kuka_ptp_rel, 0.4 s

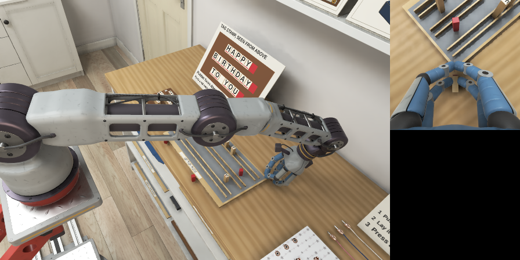R joints 22 91 23 7 92 -74, 833 -219 27, -37 29 -88, 63 78 -1, 0, tips 18 -6 145, 18 5 145, -18 12 146, -18 -12 146. Torso joints 540. Base. Camera 294 -554 834, 38 59 -72, 85 -53 1

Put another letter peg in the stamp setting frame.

PTP_REL {A1 0.78, A2 -6.77, A3 8.08, A4 2.26, A5 -2.01, A6 4.25}
